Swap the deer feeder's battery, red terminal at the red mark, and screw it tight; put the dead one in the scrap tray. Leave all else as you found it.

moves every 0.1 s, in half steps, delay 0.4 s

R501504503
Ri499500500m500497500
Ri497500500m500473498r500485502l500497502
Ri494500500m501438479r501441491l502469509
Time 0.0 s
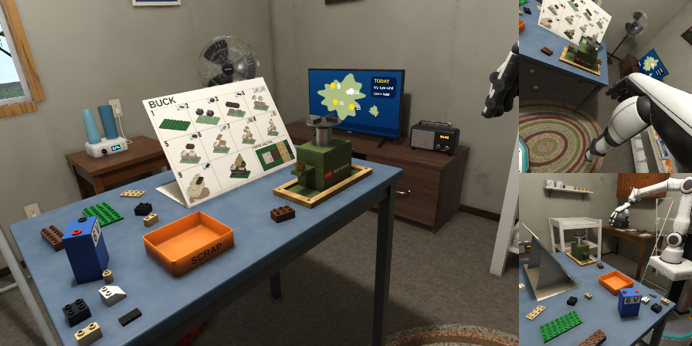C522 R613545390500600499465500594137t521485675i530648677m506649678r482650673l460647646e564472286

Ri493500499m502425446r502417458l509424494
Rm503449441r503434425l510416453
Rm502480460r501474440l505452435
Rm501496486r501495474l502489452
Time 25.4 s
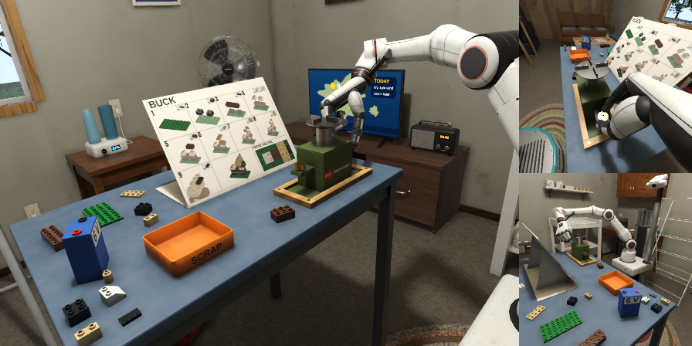C522 R554579481504587451400500493010t521545677i522587678m509564589r486561580l469559572e611526419

R513502494501574503500t500498500i499501500
R513500494503582503500t501497500i500502500
R511500494504584501500t500497500i500502499
R511500489504586500500t500498500m500499502r500499501l500499501
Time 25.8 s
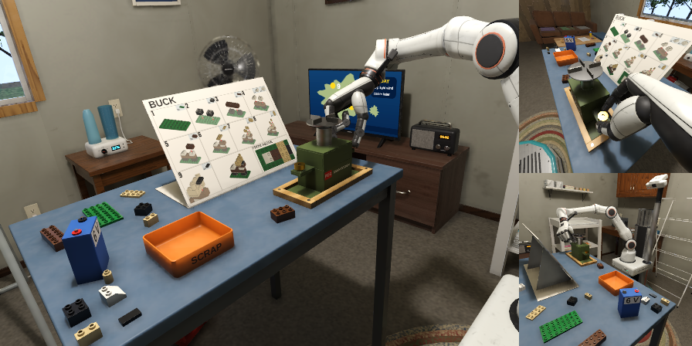C522 R555579481493586450401501516013t520543677i522590678m509564589r486561580l469559572e614521413

R509500488504582500500i500501500m500498507r500497504l500499504
R506500490504564500500t501500500m500499505r500498504l500498505
R505500491503552499500m499499510r500498509l502496505
R503500493503546499500l502497505
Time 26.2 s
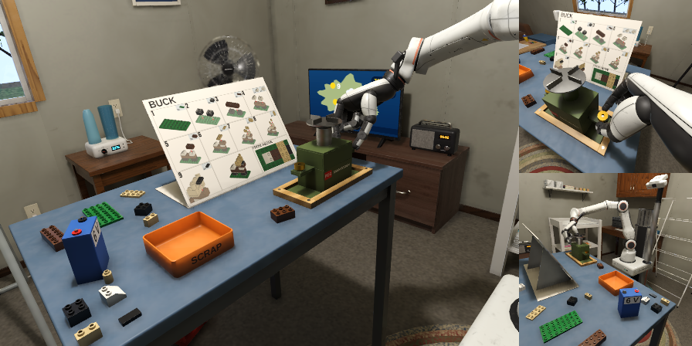C522 R555579481468586460422501563017t521540677i522592678m509564589r486561580l469559572e621508389

R501500492503544499500m500501506r500499506l501498504
R500502494503542499500m500500503
R500502494501540498500m500500503r500500503l500500502
R500500494501534498500i499500500m500500503
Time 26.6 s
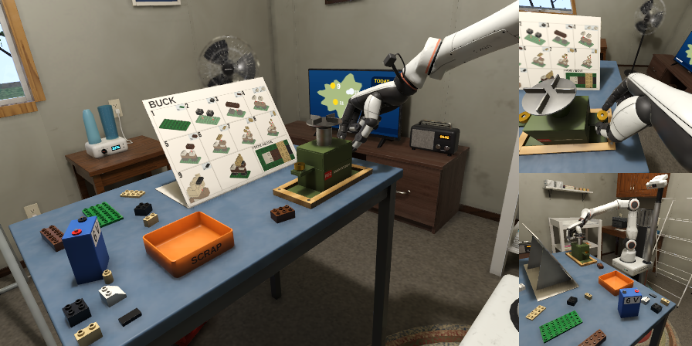C522 R556579480453586482466501594017t521539677i522594678m509562599r486558588l470555579e624504366

R500500496503530499500l500501502
R500502496502530501500
R500502496500528500500
R501502498501518498500
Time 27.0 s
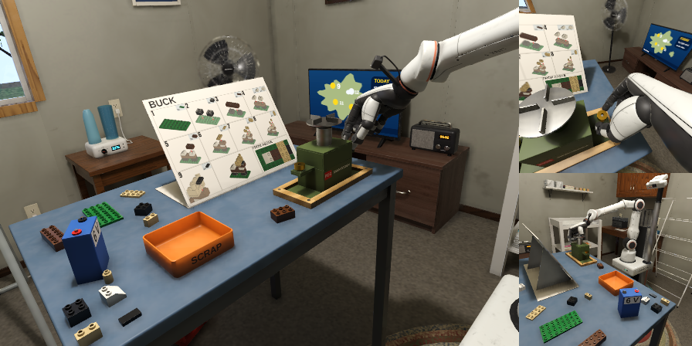C522 R556579480450586496492501600017t521539677i522593678m509562603r486557592l470554582e627504354

R500500500
hold
hold
hold
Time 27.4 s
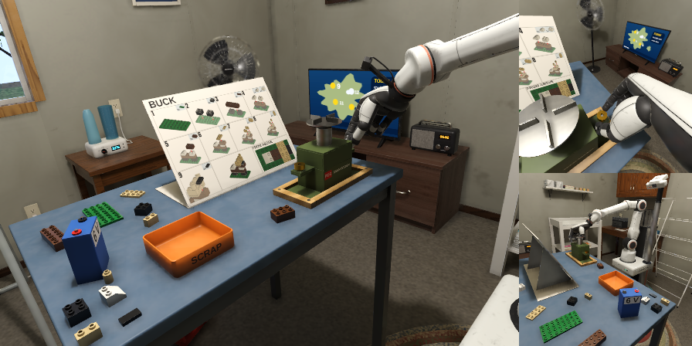C522 R556579480450586507514500599017t521539677i521594678m509562605r486557593l469555584e630505350

hold
R500502500
R499502502
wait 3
Rt500505500i500495500
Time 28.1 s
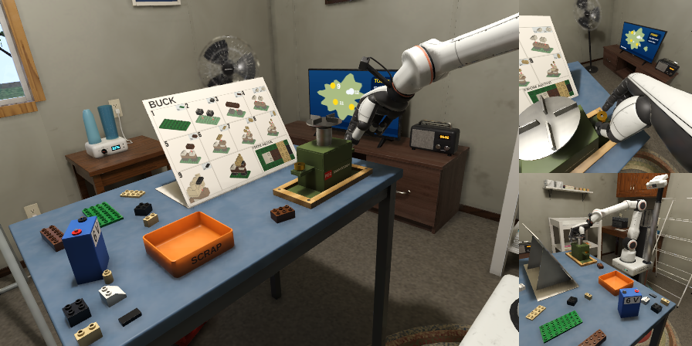C522 R556579480451587509517499598017t521539677i521594678m509562605r486557593l470555584e631505350

R500502500500498500500
Rt500505500i501494500
R502502501500496500500t500501500i500498500
R502502501499494502500t501506498i501494498m500500499r500500499
R500504500499492502500t501512496i502488496m500500495r500500496l501501497
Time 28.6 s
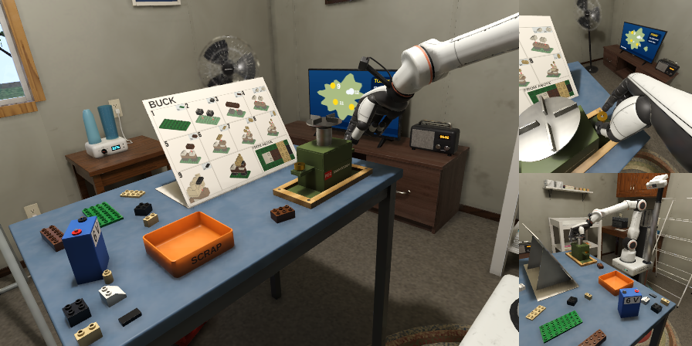C522 R556579480451587509517500599013t521542677i521591678m509562605r486557593l470555584e630505350

R501504503500484500500t501515495i502485495l501501496
R501502503501476498500t501514496m500500495r500500496
R500502504500472500500m500500496r500500496l501501496
R500502504500468500500m500500496r500500496
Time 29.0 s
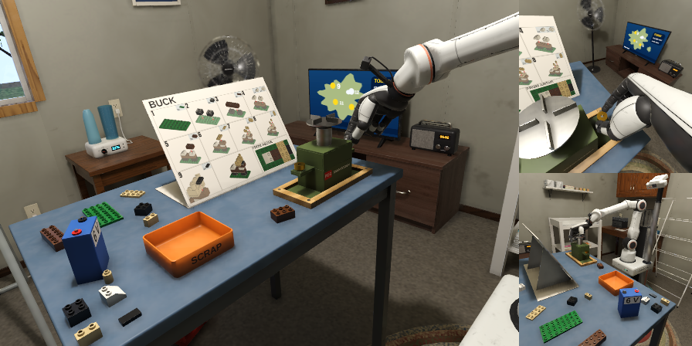C522 R556579480450587507513500599011t522544677i522589678m509562604r486557593l470555584e630505350

R500502504500462500500m500500496r499501496l501501497
R500502504499460502500m500500496r499501496l500501497
R500502504499460502500m500500496r500501496l500501497
R499502504499458502500m500500496r500501496l500501497
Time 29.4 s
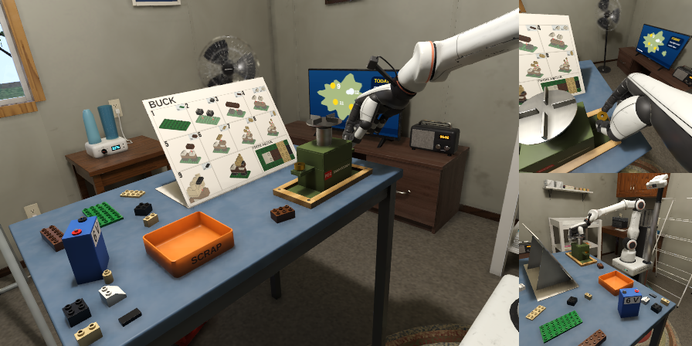C522 R556579480451587498495500600010t522544676i522588678m509563598r486557587l470556578e628504353

R499502504499458502500
R496502505500446500500m500501497r499502498l500501498
R493502506500428500500
R493502508497416501500
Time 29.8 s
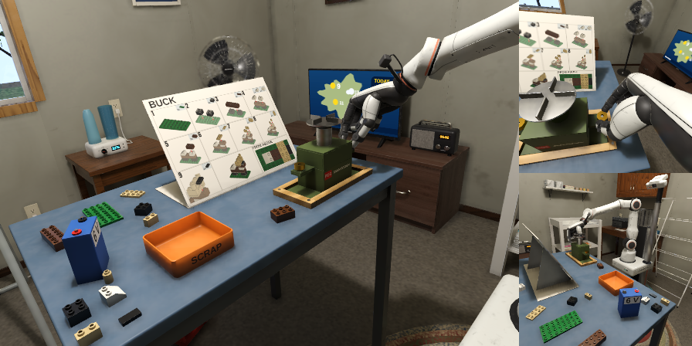C522 R556579481454587484466500594010t522544676i522588678m510563592r486558582l470558574e625504362

R491502507497416501500
R490502503497420501500
R489502500497422501500
R489502500496426499500
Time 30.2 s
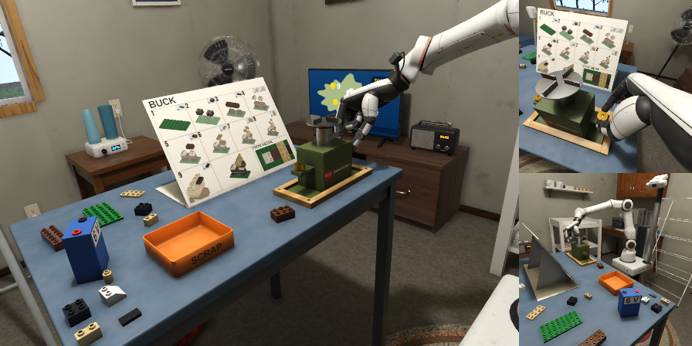C522 R555579481466587465428500570010t522545676i522588678m510564589r486560580l469559572e622506379

R490502498496434499500
R494502498496460499500
hold
R501502496498498499500
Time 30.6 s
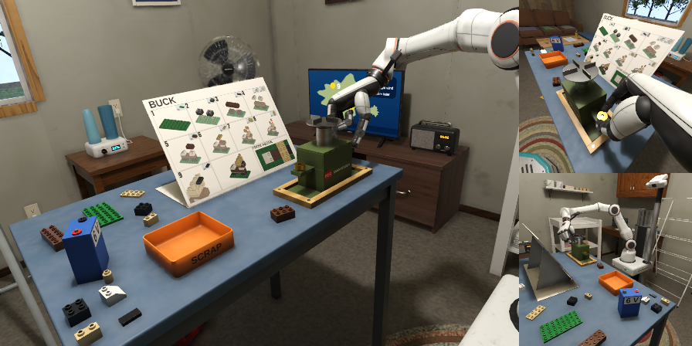C522 R555579481488587453403499524010t522545676i522588678m510564589r486560580l469559572e616516407

hold
hold
R501502496500502500500t500511497i502489497r500501499
R501502496500508500500t500504499i501496499
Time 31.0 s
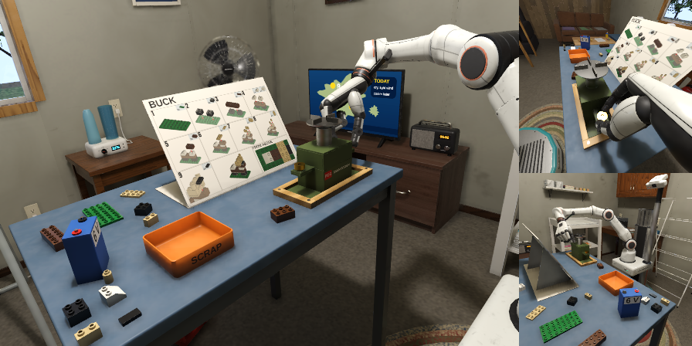C522 R554579482503587451400500494010t522544676i522588677m510564589r486560580l469559572e611526419

R504502495500526500500t500499500i500501500r500499500
R508502497500544500500t500499500r500499500
R510500495502562501500t501499500i500502500
R510500495502576501500t501499500
R511500494504582501500t500499500
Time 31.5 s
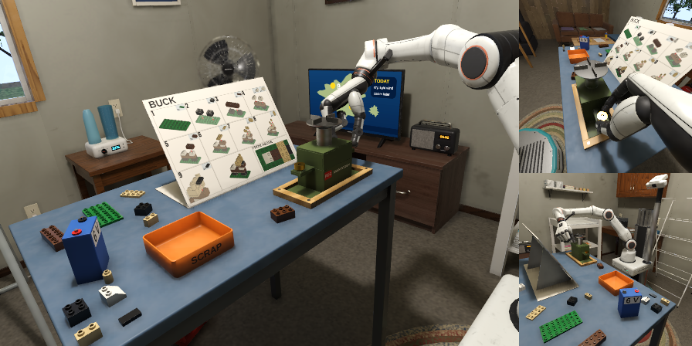C522 R554579482502587450400500496011t522544676i522588678m510564589r486561579l469559572e611526419

R512502492504584501500t499498500i499502500m500500503r500500505l500500504
R512500490504586501500m499498510r500499505l500498505
R511500489504582500500m499499507r500498510l501497508
R505500491504566500500m500497507l501499505
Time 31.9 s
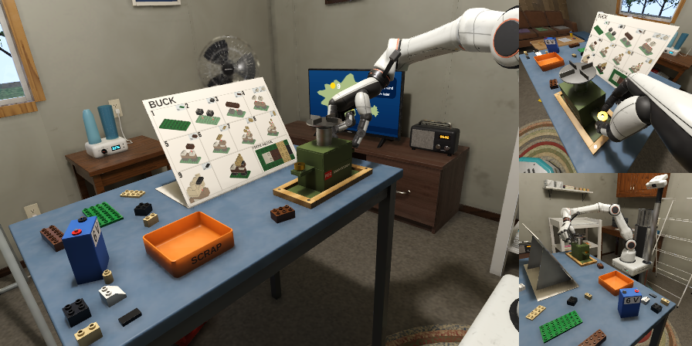C522 R555579481482586452407501537014t522542676i522590678m510564589r486560580l469559572e618514402

R503500493504552500500m500498506r500499506l500501504
R502502494503544499500r500500503l500500502
R503502493501542498500m500500503r500500503l500500502
R501502492501542498500i500500501m500501502
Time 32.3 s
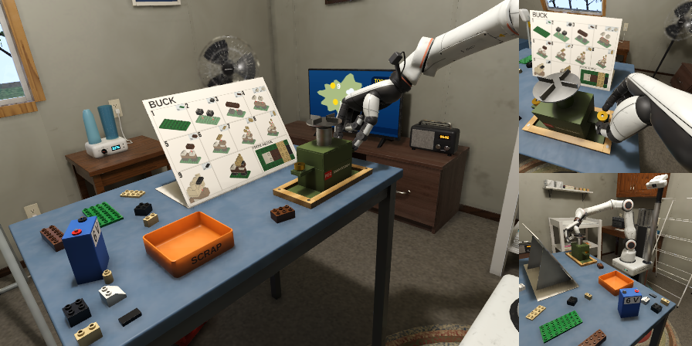C522 R556579481458586471444501583016t521540676i521593678m509562596r486558586l469557578e622505375

R500500494503540499500i500500501l501499502
R500500494503536499500i500499500m499501502l501499501
R500500494501532498500i500499499m499501502l501499501
R500502496501530498500m500501502
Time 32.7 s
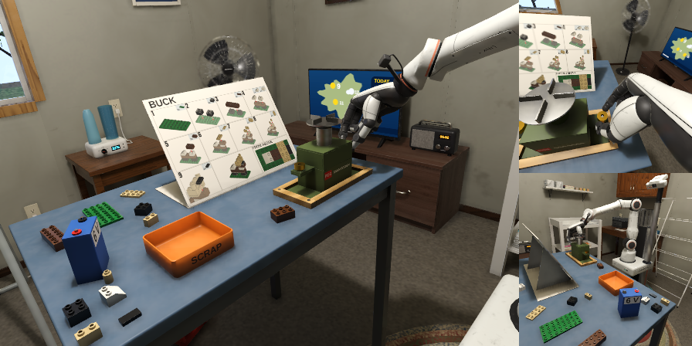C522 R556579481451586488477501597015t521540676i521593678m509559602r486557593l469557582e625504360

R499502497503526499500m500502501
R500502500503516499500m500501501
R500500500
hold
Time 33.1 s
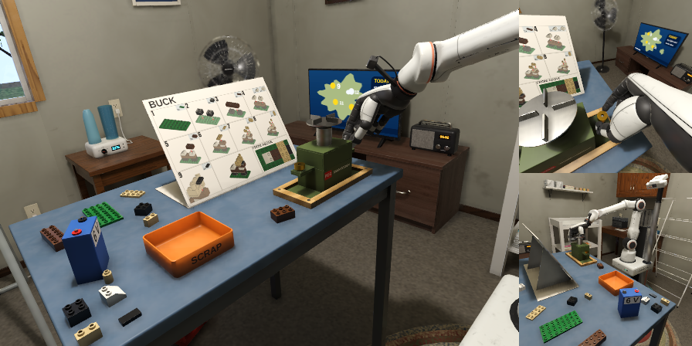C522 R556579480450586502504501600016t521540676i522593678m509560604r486557594l470556584e629505352

R501502498500500500500
hold
R500502500
Rt500502500i500498500
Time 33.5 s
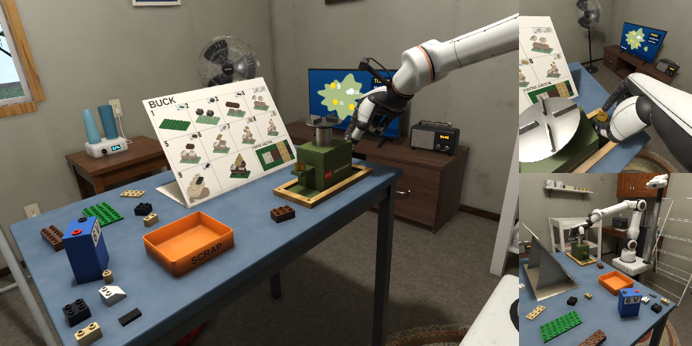C522 R556579480451587509517499598016t521540676i522593678m509561605r486557594l470556584e630505350

Rt500504500i500496500
R500502500500498500500i500496500
R502502501500496500500t500503500i500495500
R502502501t500498500i500495500
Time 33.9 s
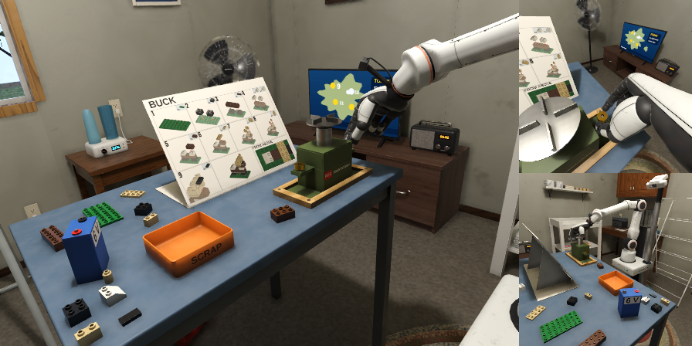C522 R556579480451587509517499598016t521540676i522593678m509561605r486557594l470556584e630505350

R500502500500496500500t500499500i500499500
R500502500500492500500t500506498i501495498m500500499r500500499l500500499
R502504501500484500500t501512498i502490497m500499495r500500496l500500496
R501504503500476500500t500508499i501492498l501501496
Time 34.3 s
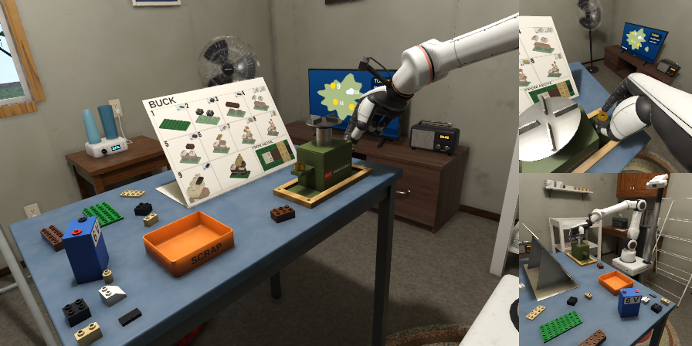C522 R556579480451587508516499599012t522543677i522589678m509562605r486557594l470556584e630505350

R501502503500470500500t500506499i501493498m500500495r500500496l501501496
R500502504500466500500t500507498i501492497m500500495r500500496l501501497
R500502504500464500500t500509497i501490497r500500496l501501497
R500502504499460502500t500510497i501489497m500500496r500501496l500501497
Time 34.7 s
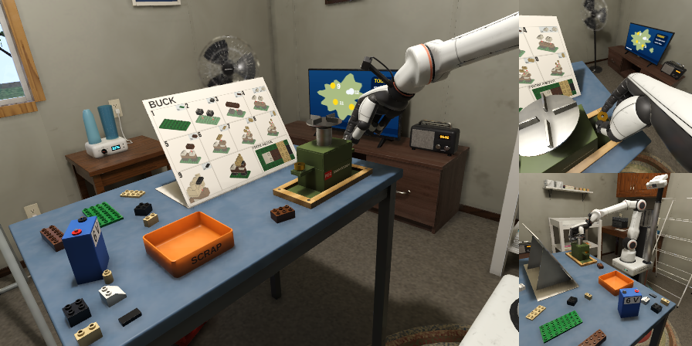C522 R556579480451587505509499600010t522544676i522588678m509562604r486557592l470556583e629505351

R500502506499458502500t501511497i502487497m500500496r500501496l500501497
R500502506499458502500t501512497i502485496m500500496r499501496l500501497
R500502504500458500500t501513497i502486496m500500496r499501496l500501497
R498502506500446500500m500501497
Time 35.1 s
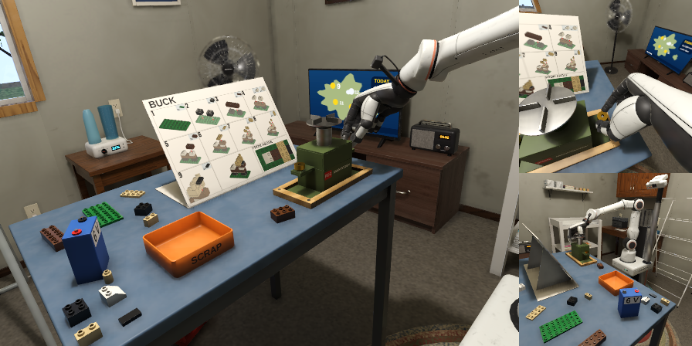C522 R556579480451587493485500599009t522544676i522588678m509561597r486557587l470557578e626504356

R495502507500430500500m500502498r500502498
R493504508497418501500
R492504505497416501500m500501499r500502499
R490504503497418501500
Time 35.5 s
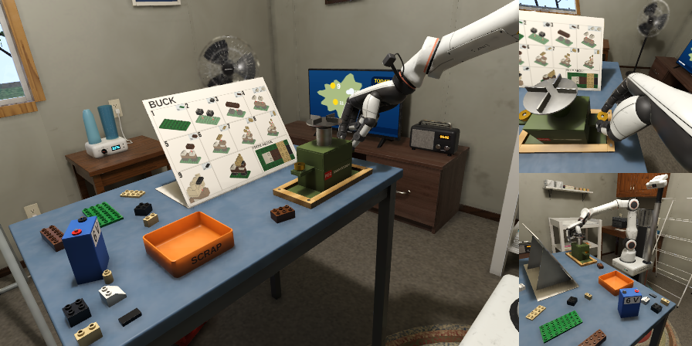C522 R555579481455587480459500591009t522544676i522587678m509561593r486558583l470558574e623504368

R490504503496420499500
R491504501496426499500
R492504499496436499500
R494504498496460499500
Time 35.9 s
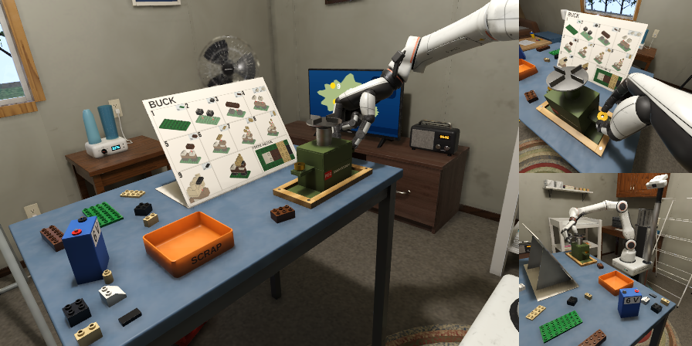C522 R555579481471587461418499558010t521544676i522587678m510563590r486560580l469559573e619510394

hold
hold
hold
R501502496498502499500t501511497i502490497
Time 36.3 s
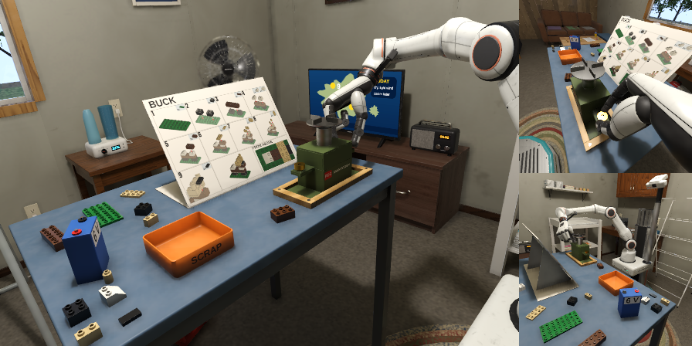C522 R554578481500588452400499500010t522545676i522587678m510564589r486561580l469559573e612523416

R503502497500508500500t500504499i500496499
R505502498500526500500t500499500i500501500
R508502497500544500500
R510502495500562500500t501498500i500502500
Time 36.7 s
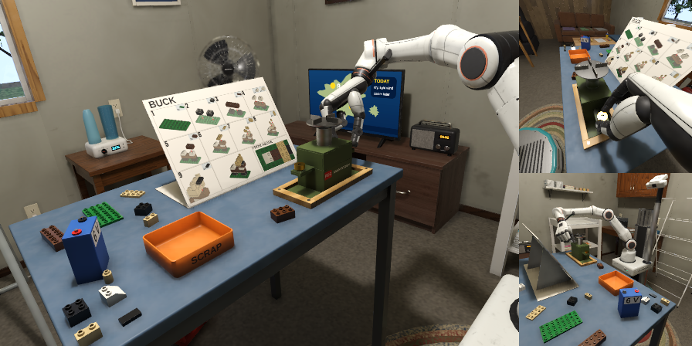C522 R554579481503587451400500493010t522544676i522587678m510564589r486561580l469559573e611526419

R513500494502574501500t500497500i499502500
R513498494504582501500t500497500i499503500
R512500492504586501500
R510500491504588500500m500500501r500500501l500500501
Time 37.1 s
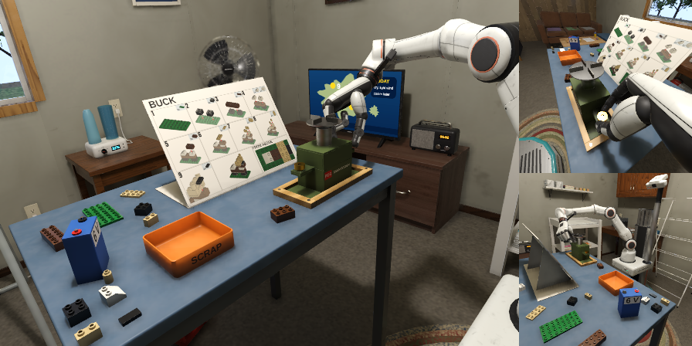C522 R554579481497586450400500506012t521543676i522588678m510564589r486561580l469559573e614521413

R508500490504580500500i500501500m500500503r500498506l500498505
R506498490504564500500m500498510r500498505l500498504
R505500491504550500500m499499507r500496506l501498508
R503502493503546499500m499497507r500499507
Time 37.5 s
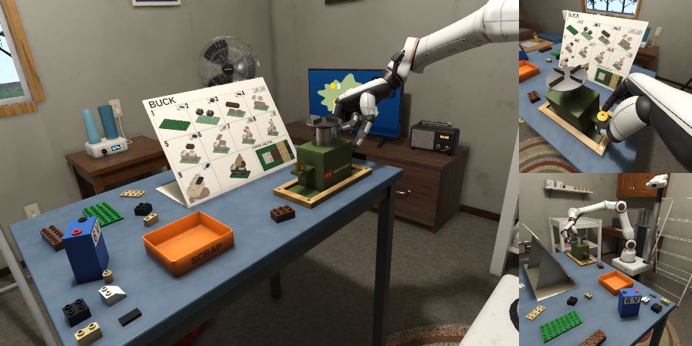C522 R555579481468586460423501563017t522540676i521592678m510564589r486561580l469559573e621508389

R501502492501544498500m500498505l501499506
R501500492501542498500m500499505r500501504
R500500494503538499500r500500503
R500500496503534499500m500501502
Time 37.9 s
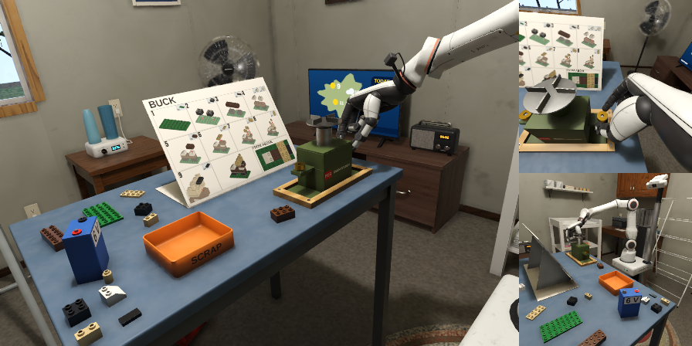C522 R556579481453586480462500592017t522540676i521593678m509562597r486557586l469556578e624504366

R500502496501532498500m500501502
R500502496501530498500m500501502
R500500496503528499500m499502502
R499500497503518499500
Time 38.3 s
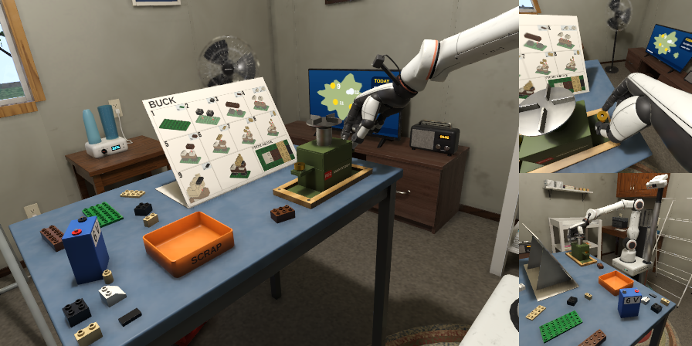C522 R556579480450586495492501600016t522539676i522593678m509560603r486557593l470555584e627504355

hold
R500502500
hold
Rt500502500i500497500
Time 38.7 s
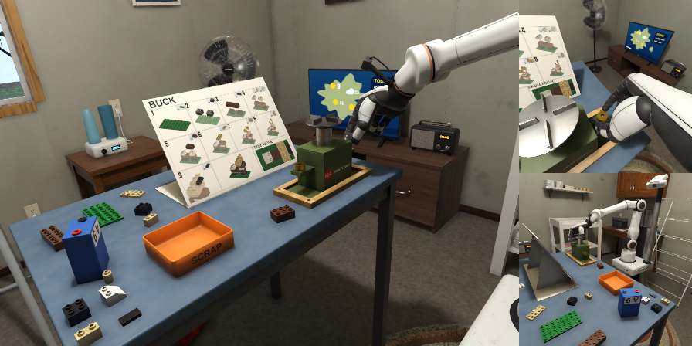C522 R556579480450587507514500599017t522539676i522593678m509561605r486557594l470555584e630505350

Rt500505500i500495500
R500502500499498502500i501495500
R500502500499496502500t500504500i501494500
R502502501500496500500t499500500i500499500
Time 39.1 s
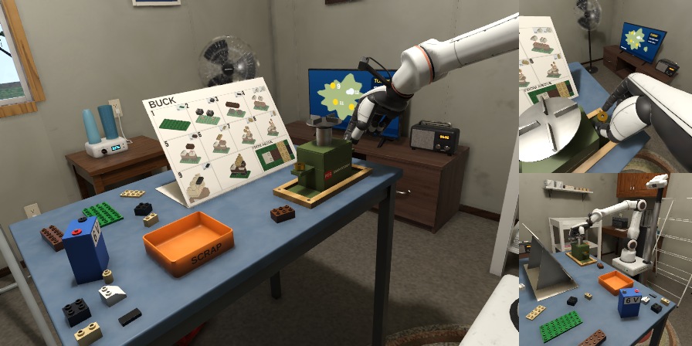C522 R556579480451587509517499598017t522539676i522593678m509562605r486557594l470555584e631505350

R502502501500496500500t500504499i500495498m500500499r500500499l500500499
R500502500500492500500t501510497i501489496m500499495r500500496l500500497
R502504501500484500500t501515496i502485496l501501496
R501502503500476500500i502486496m500500495r500500496l501501496
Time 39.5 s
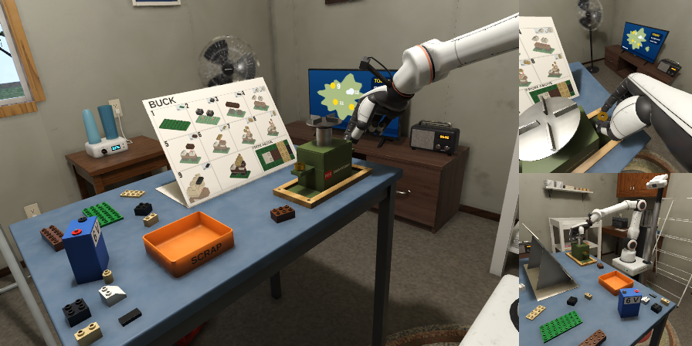C522 R556579480450586508516500599011t522544677i523589679m508562605r486557594l470555584e630505350

R501502503500470500500m500500495r500500496l501501496
R500502504500466500500r500500496
R500502504500464500500m500500496r500501496l500501497
R500502504500460500500m500500496r499501496l500501497
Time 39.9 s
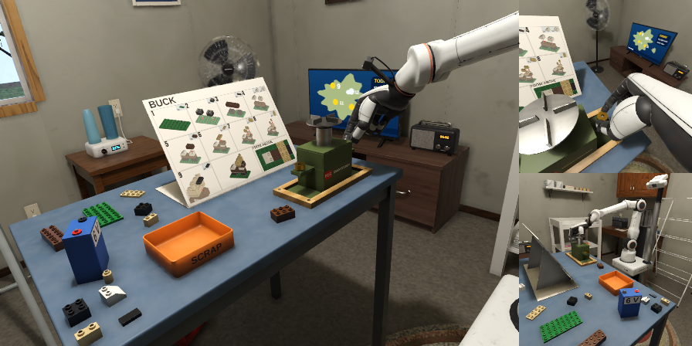C522 R556579480450587504507500600008t522545676i522587678m509561601r486557590l470556581e629505351

R500502504500458500500m500500496r499501496l500501497
R500502504499458502500m500500496r499501496l500501497
R499502504499460502500m500501496
R498502506499446502500r500502498l500501498
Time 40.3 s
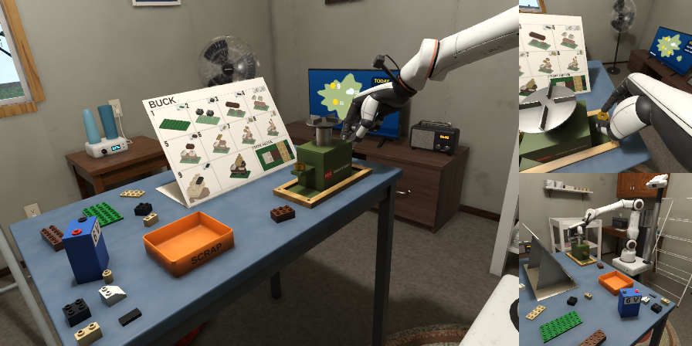C522 R556579480451587493485500599008t522545676i522587678m509562596r486557585l470557577e626504357

R495502507498428499500m500502498r500502499
R493502508498418499500
R492502505497416501500
R492504503497420501500
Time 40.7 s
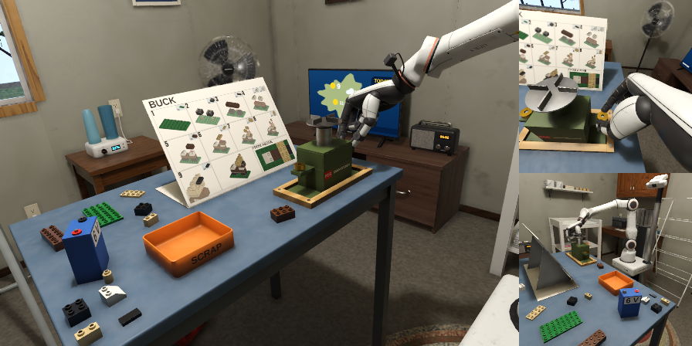C522 R555578481457587476451499587008t522546676i522587678m509563590r486558580l469559573e623504368

R490504503497420501500
R491502501496426500500
R492504499496436499500
R494504498496462499500
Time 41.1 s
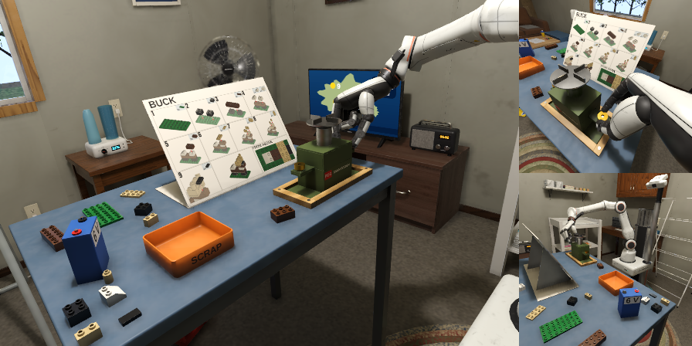C522 R555578481478588457410500544009t522545676i522587678m509564589r486560580l469559572e619510394

R497504497496484499500
hold
hold
R501502496498504499500t500511497i501489497r500501499
